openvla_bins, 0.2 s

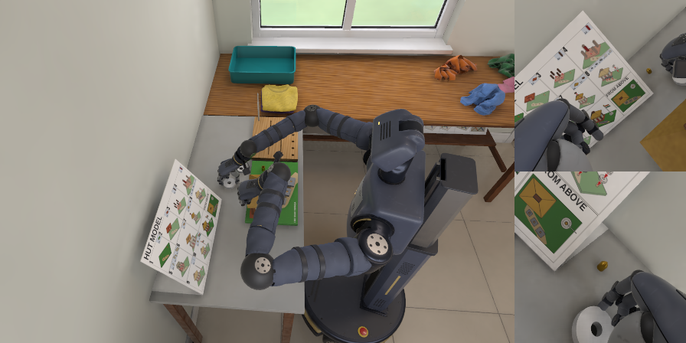R -131 51 1489, 3 64 77, -99 10 -4, 33, tips 15 11 124, 15 76 125, 6 44 71, -10 40 63, -21 39 57. L -24 105 1187, 3 64 77, 98 14 -16, 27, tips 14 -17 124, 15 -76 126, 6 -43 74, -10 -40 66, -21 -40 59. Base. Camera 1187, -4 -64 -77

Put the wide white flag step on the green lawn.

128 128 128 128 128 128 50 128 129 128 128 127 128 128 128 127 128 128 127 129 128 127 128 128 128 128 128 128 73 128 128 128 128 128 128 128 128 128 128 128 128 128 128 128 128 128 128
